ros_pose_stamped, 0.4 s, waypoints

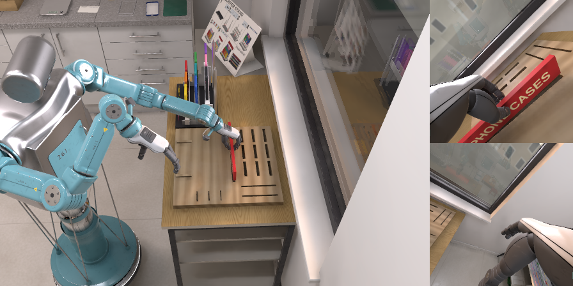R 539 -73 525, 0 0 -100, 100 0 0, 96, tips 15 -12 123, 21 106 124, 4 106 125. L 605 423 84, 3 1 -100, -92 -38 -4, 7, tips 17 -41 123, 22 -62 124, 4 -62 128. Base. Camera 967 -732 1466, -24 62 -75, 94 35 0
right_pose: {position: {x: 0.5390, y: -0.0729, z: 0.5253}, orientation: {x: -0.707, y: -0.707, z: -0.001, w: 0.001}}
right_gripper: {position: 0.0960}
right_thumb: {thumb_x: 0.0150, thumb_y: -0.0120, thumb_z: 0.1231}
right_index: {index_x: 0.0212, index_y: 0.1056, index_z: 0.1243}
right_middle: {middle_x: 0.0040, middle_y: 0.1063, middle_z: 0.1253}
left_pose: {position: {x: 0.6048, y: 0.4234, z: 0.0840}, orientation: {x: -0.832, y: 0.554, z: -0.010, w: 0.015}}
left_gripper: {position: 0.0067}
left_thumb: {thumb_x: 0.0168, thumb_y: -0.0405, thumb_z: 0.1234}
left_index: {index_x: 0.0221, index_y: -0.0622, index_z: 0.1244}
left_middle: {middle_x: 0.0036, middle_y: -0.0623, middle_z: 0.1279}
base: {forward: 0.0000, left: 0.0000, turn_left: 0.000}

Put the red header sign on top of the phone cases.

right_pose: {position: {x: 0.5384, y: -0.0730, z: 0.5258}, orientation: {x: -0.707, y: -0.707, z: -0.001, w: 0.000}}
left_pose: {position: {x: 0.5696, y: 0.4774, z: 0.2312}, orientation: {x: -0.832, y: 0.555, z: -0.011, w: 0.014}}
left_gripper: {position: 0.0000}
left_thumb: {thumb_x: 0.0180, thumb_y: -0.0567, thumb_z: 0.1171}
left_index: {index_x: 0.0211, index_y: -0.0511, index_z: 0.1204}
left_middle: {middle_x: 0.0045, middle_y: -0.0552, middle_z: 0.1255}
base: {forward: -0.0001, left: 0.0000, turn_left: 0.000}
